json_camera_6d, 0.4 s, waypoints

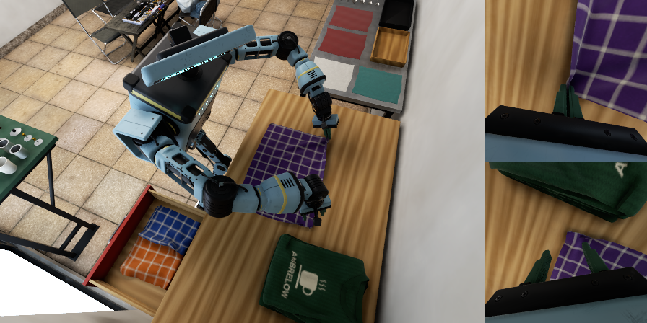R 276 209 955, 21 59 78, -96 28 5, 60. L 432 -126 1226, 37 70 61, -82 -6 56, 2. Base. Camera 1852, -5 -51 -86
{"right": {"position": [0.276, 0.209, 0.955], "rotation": [0.193, 0.760, -0.621, -0.958, 0.283, 0.049], "gripper": 0.060}, "left": {"position": [0.432, -0.126, 1.226], "rotation": [-0.433, 0.712, -0.553, -0.824, -0.064, 0.564], "gripper": 0.002}, "base": [0.000, 0.000, 0.000]}

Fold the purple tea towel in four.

{"right": {"position": [0.276, 0.209, 0.955], "rotation": [0.192, 0.759, -0.622, -0.958, 0.283, 0.049], "gripper": 0.060}, "left": {"position": [0.429, -0.126, 1.226], "rotation": [-0.434, 0.712, -0.552, -0.823, -0.064, 0.564], "gripper": 0.004}, "base": [0.002, 0.000, 0.000]}
